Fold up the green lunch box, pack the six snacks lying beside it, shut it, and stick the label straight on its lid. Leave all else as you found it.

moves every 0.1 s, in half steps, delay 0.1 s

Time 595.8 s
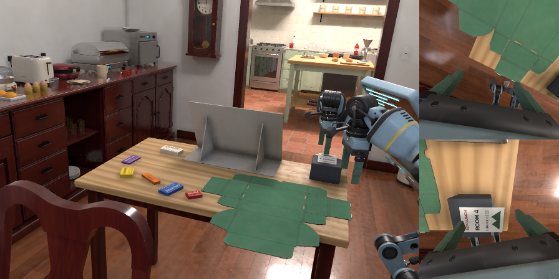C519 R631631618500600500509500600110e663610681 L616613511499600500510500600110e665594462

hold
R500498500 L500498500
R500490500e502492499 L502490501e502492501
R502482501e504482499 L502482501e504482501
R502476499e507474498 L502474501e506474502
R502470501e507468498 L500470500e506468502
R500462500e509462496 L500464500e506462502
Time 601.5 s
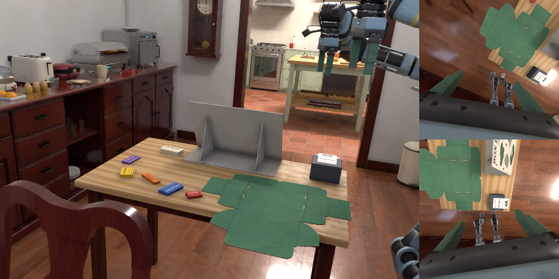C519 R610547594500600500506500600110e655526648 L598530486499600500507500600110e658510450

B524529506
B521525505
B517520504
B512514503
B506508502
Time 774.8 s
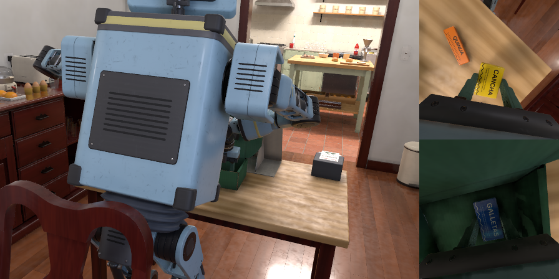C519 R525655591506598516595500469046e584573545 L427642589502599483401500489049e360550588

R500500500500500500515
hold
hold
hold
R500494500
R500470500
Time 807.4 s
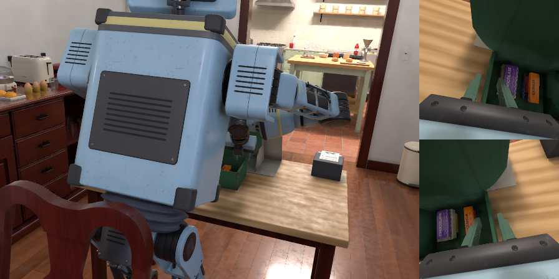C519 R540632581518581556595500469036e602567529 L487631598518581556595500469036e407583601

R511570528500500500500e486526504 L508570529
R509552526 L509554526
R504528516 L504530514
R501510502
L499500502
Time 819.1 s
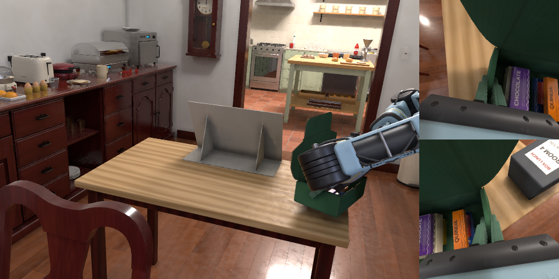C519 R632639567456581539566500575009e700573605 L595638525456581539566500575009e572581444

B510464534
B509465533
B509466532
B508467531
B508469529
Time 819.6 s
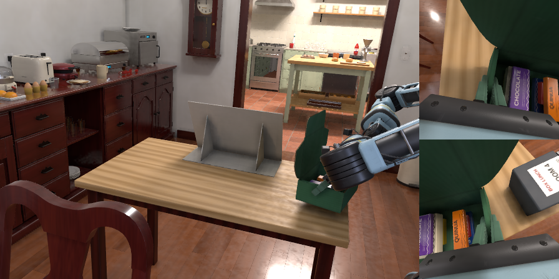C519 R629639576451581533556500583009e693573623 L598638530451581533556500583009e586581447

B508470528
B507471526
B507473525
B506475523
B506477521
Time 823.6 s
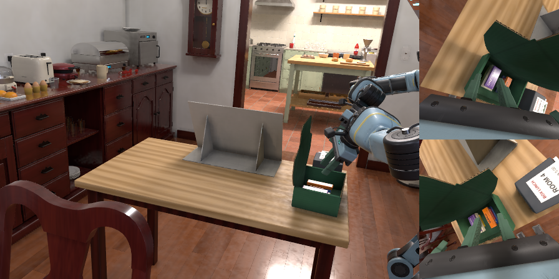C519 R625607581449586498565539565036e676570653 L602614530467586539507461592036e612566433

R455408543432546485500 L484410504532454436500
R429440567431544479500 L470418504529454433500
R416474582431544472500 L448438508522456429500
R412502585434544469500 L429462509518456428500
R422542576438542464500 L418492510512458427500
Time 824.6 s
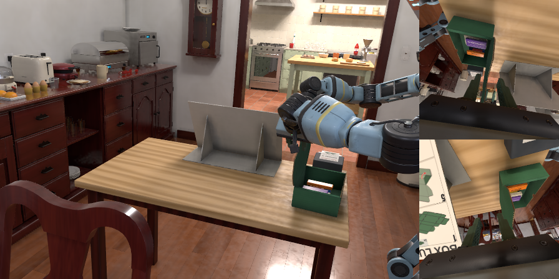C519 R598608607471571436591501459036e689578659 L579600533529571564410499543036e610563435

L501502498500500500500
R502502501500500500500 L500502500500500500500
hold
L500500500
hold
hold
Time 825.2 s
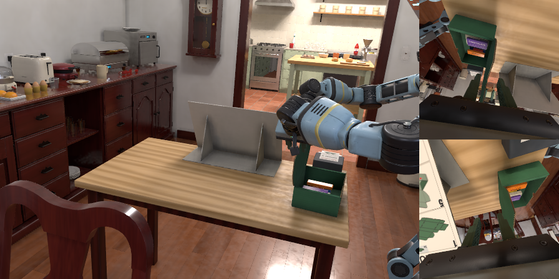C519 R598609607471571435591500458036e689579658 L579600533529571564409500542036e610564436

hold
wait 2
R504524485500500500524 L514530523500500500504
R508544471e505516495 L529558546
R506534479 L532566555
R500506494 L525556551
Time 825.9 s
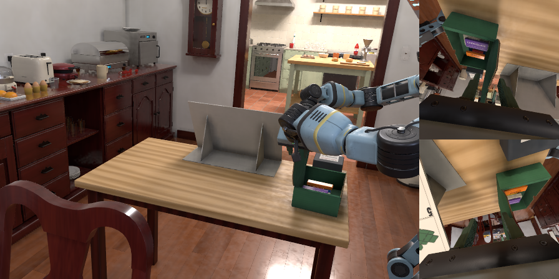C519 R599615603471571436591500459060e690581658 L583608539530571564409500542040e609567438

L514534531
R500500500 L506512510
hold
hold
L500500500500500500460
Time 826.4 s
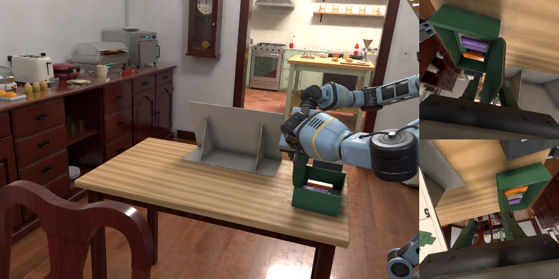C519 R599615603471571436591500458060e690581658 L586614545529571564409500542040e609571443

hold
hold
hold
hold
hold
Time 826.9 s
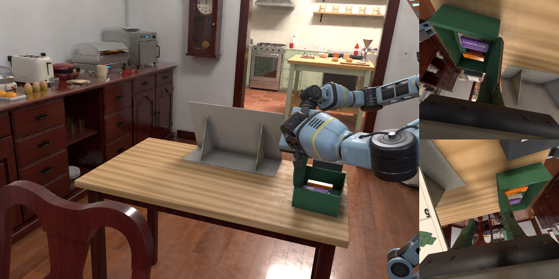C519 R599615603471571436591500458060e690581658 L586614545529571564409500542003e609571443

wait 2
R504502499
R523506492
R542510483
R543508475
R533506466 L498500499
R521504456
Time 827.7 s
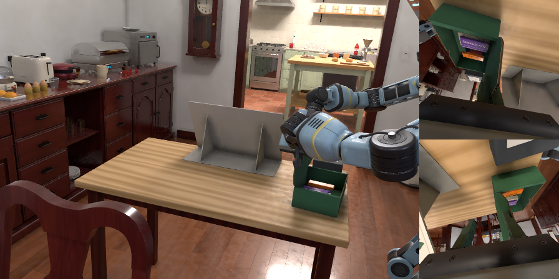C519 R605616600470570436591500458059e696583660 L586614545530571564410500543003e609571443

R512504451
R505502447500500500500
R500502448
R492502456
R482500462
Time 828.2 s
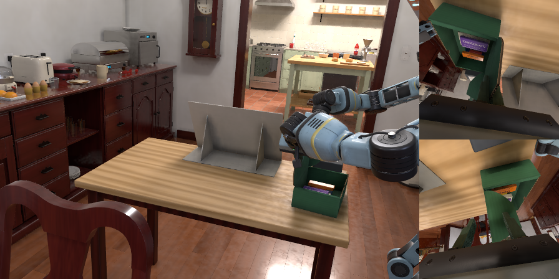C519 R609617588470571436591500458060e694585658 L586614545530571564410500543003e609571443

R473500470
R471500479
R480500490
hold
R498500499
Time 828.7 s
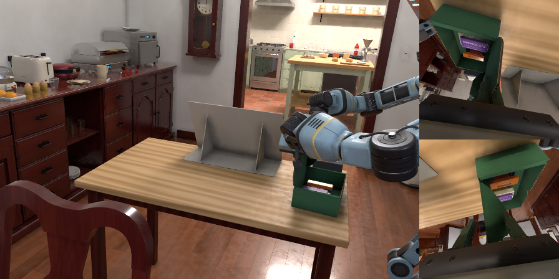C519 R603617581471571436591500459060e688586653 L585614545529571564409500542003e609571443

hold
R499500498500500500460
R498502491500500500460
R497506487500502500460
R496506491500502500460
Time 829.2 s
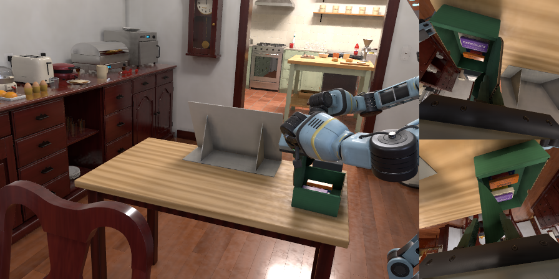C519 R603617580471571436591500459039e687586653 L585614545529571564409500541003e609571443

R499504498500500500468
R500502500
hold
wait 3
L498500501
hold
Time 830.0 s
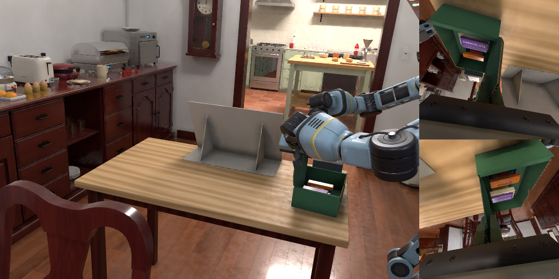C519 R603617579471571436591500459007e687587652 L586614545530571564409500542003e609571443

hold
hold
L497494495500498500540
L493484488500498500540
L482460468500498500540
L475444449500500500540
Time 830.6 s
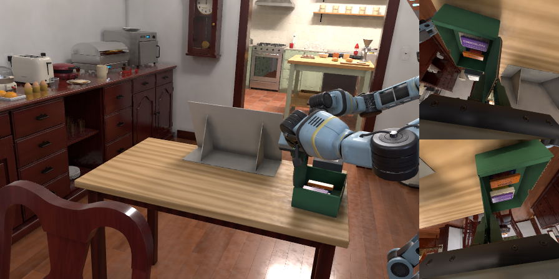C519 R603617579471571436591500459007e687587652 L584612543529571564409500542027e609570442

L466436445e502460471
L457444455e498466485
L436470476
L426506498
L451560519
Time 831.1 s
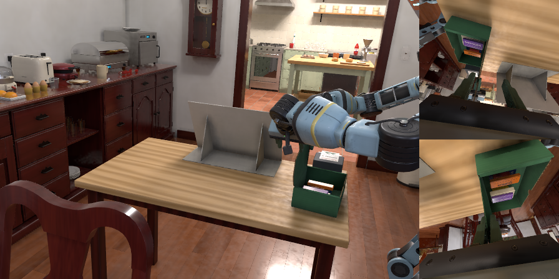C519 R603617579471571436591500459007e687587652 L571599532529571564409500542060e608563438

L489604524
L522584504
L540536482
L547512482
L549510497
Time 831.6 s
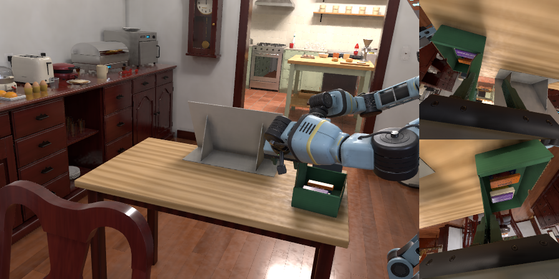C519 R603617579471571436591500459007e687587652 L573615533529571565409499542059e609570442

L546506513e507496481
L545504523
L542502528
L539502532
L530502535
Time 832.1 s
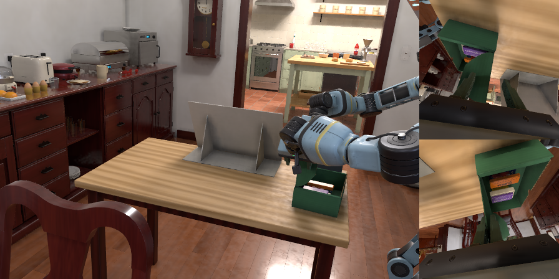C519 R603617579471571435591500460007e687587652 L584616537529571564409500542059e611570437

L518500538
L504498538
L497500534
L496500522
hold
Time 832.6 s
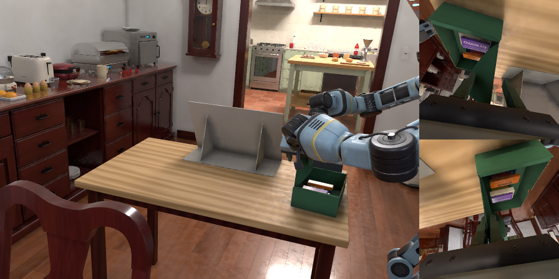C519 R603617579471571436591500458007e687587652 L587616546530571564409500542060e609572443

hold
hold
L504504507500500500460
L509506513500500500460
L506506508500500500460
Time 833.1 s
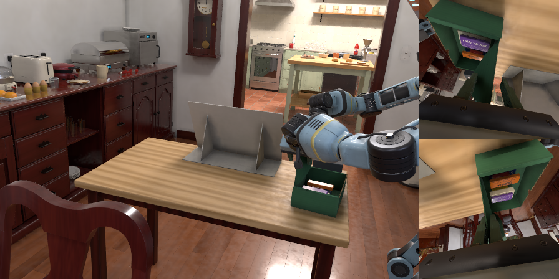C519 R603617579471571436591500458007e687587652 L588616547530571564409500542044e608572444

L501504502500498500463
hold
hold
hold
hold
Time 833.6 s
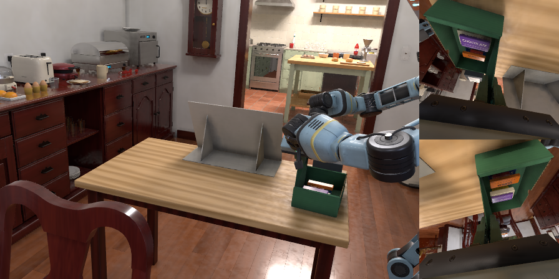C519 R603617579471571435591500459007e687587652 L588617548530571564410500543008e608573445

hold
R499498502500502500540
R501494504500502500540
R506486514500502500540e507486512
R512472524500502500540 L498502499500496500500
R517452542500502500540
R525438557498502499540 L494504492
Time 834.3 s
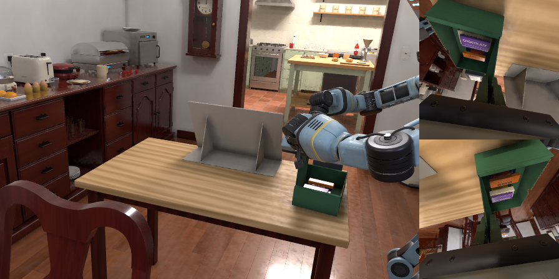C519 R604615581471571436591500459012e688585654 L589616549531570565410500544007e608573445

R526438555498502499529
R522444546501496502500
R513450527513478514500
R504458509526460524500
R498452499536440533500
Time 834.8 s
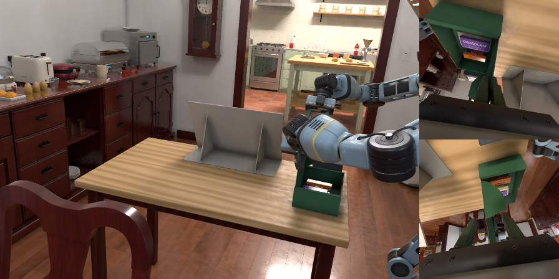C519 R610599594471572437593506465055e694577662 L588617548529571564409500542007e609572444

R497444497543426539500
R491442493543420539500
R486446490540418536500e439446481
R478450483536414533500
R469456477535412531500
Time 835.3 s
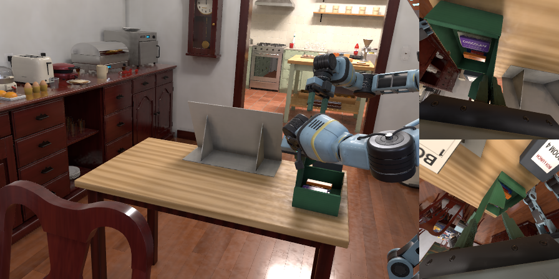C519 R608584593482585451583540538055e680565659 L588617548529571564409500542007e609573445

R461468468532410528500
R456480465531410523500
R454488464528408520500
R452496464524404517500
R453502462523402515500
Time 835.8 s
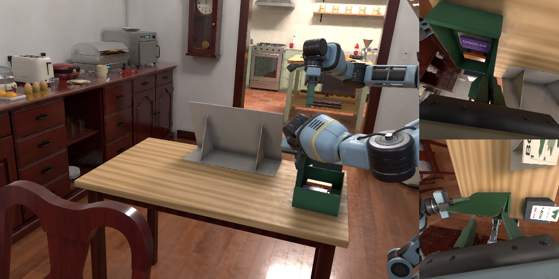C519 R598576585496595468511532594055e660553643 L588617548529571564409500542007e609573445

R453508462520404512500e449460415
R456518465517406507500e456464413
R461526470513406504500
R474534480510416501500
R490536493508432500500
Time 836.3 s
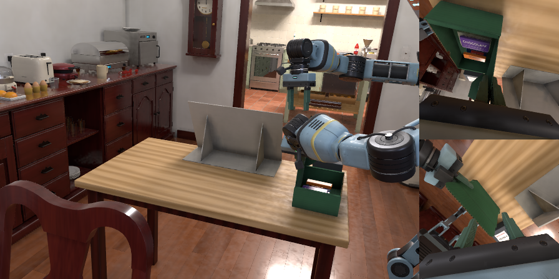C519 R586580575509599487428516568055e647543619 L588617548529571564409500542007e609573445

R496526499504460499500
hold
hold
hold
R505522497
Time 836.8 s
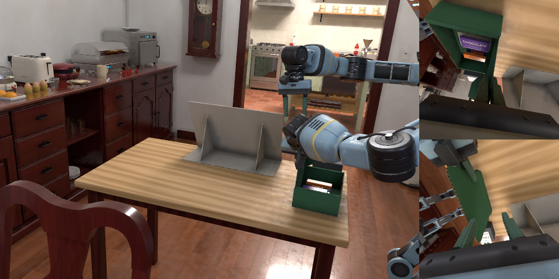C519 R585585574513599494410514542055e645544612 L588617548529571564409500542007e609573444

R514542494
R535536485499500498500
R552520477e511522534
R551522475497500495500
R541534478496500493500
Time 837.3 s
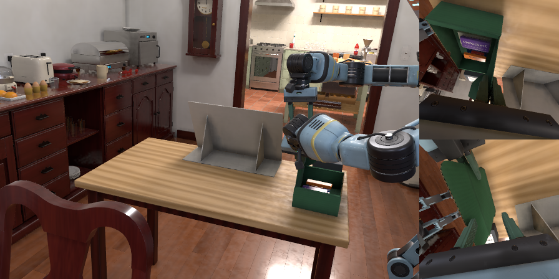C519 R591591571513599494410515542055e647550618 L589617548530571564410499543007e609572444

R532546484496500493500
R520550487498500493500
R510548493497500495500
R501542496499500498500
R496538499499500498500
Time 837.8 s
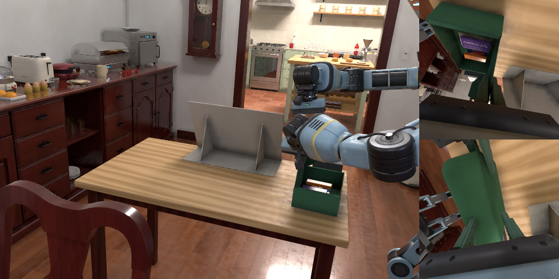C519 R600601567520598491411522541056e649557620 L588617548530571564410500543007e609572445

R494532500499502498500
R494520500
hold
hold
R494504498500494500500 L499498496500494500540
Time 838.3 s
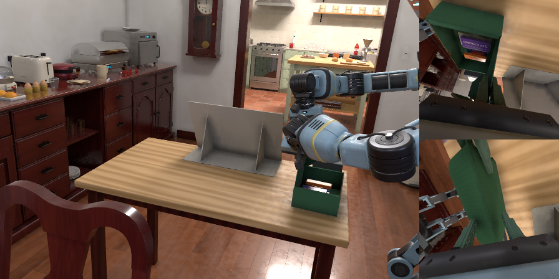C519 R599607567522597490412524541056e649560619 L588617548530571564409500542007e609572445

R492504498500490500500 L497492489500490500540
L490478476500492500540
L485462465500496500540
R498504499499500502500 L477442450500498500540
L467436441500500500540
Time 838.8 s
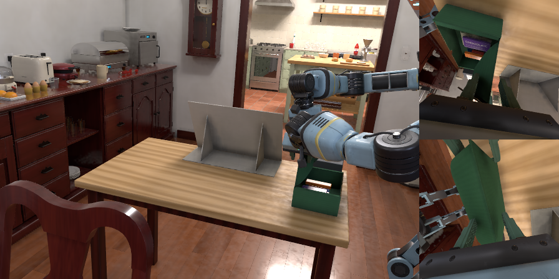C519 R598607567523597491410525537056e649560617 L587612543526571566407499538051e610570439

L440460456501502498540
R498504499 L414496480501502498530e481494532
R503506497 L420528513502506499500e472508563
R512508493 L436550536503510497500e470522585
R517510492 L444560544505512497500
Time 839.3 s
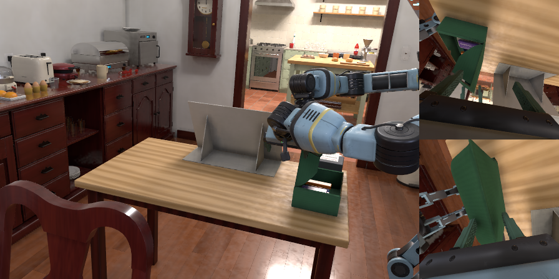C519 R599607567523597491410525536056e649560618 L570606535528570566408500540110e607566442

R524516488 L471576560507514498500
R536522483 L512598589507518496500
R545534481e514522518 L543608604505516497500
R547540482 L555594599502508501500
R544544483503500505497 L555576586
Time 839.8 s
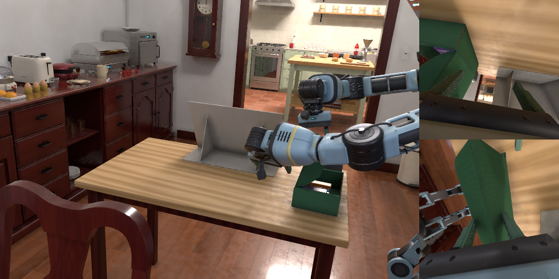C519 R608612563522597491410524536056e651565622 L567628555541564565415501553110e604577472

R538546484507500512509 L552564579
R530538488507500519500 L544544566
R521530491508500523500 L533526547
R517528492510500524500 L522514525e504504509
R514528494510502524500 L515504506e498500493
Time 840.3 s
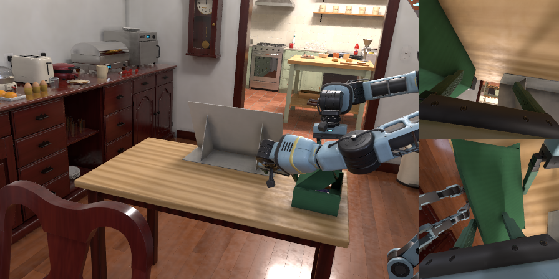C519 R617621559508600496408509537056e655570626 L579643574541565565415500553110e609585486

R512530493511500526500 L513502499e499504489
R512536495514500531500 Le500504492
R509538496514500533500
R507536498514500533500
R504532499512500530500
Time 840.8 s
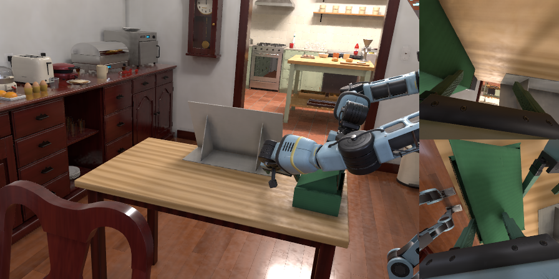C519 R621629557481598508409479537056e657574627 L581643575540565565415500553109e609585484

R502528501511500528500
R504522499504500509500
R512512495492500477500e501500502
R512508495483500456500
R505508497481500451500 L500502500
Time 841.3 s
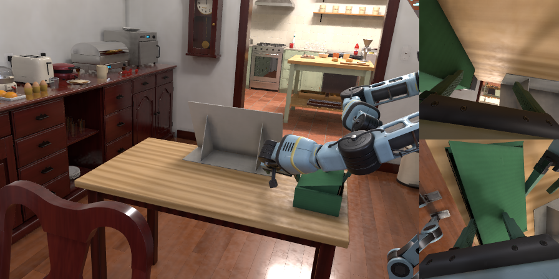C519 R624635557471595512412468536057e658577626 L581643575541565565415500553110e609585484

R505512497480500453500
R507510496480500455500
R509512496485500465500 L500500500
R507514498493500481500
R504512499
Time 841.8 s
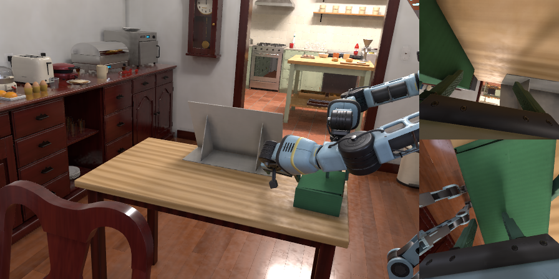C519 R626637556510599496408511537056e659579626 L581643575541565565415500553110e609586484

R502506499
hold
hold
R502486499499500498460 L485496500
R502464499499500498460 L470486496
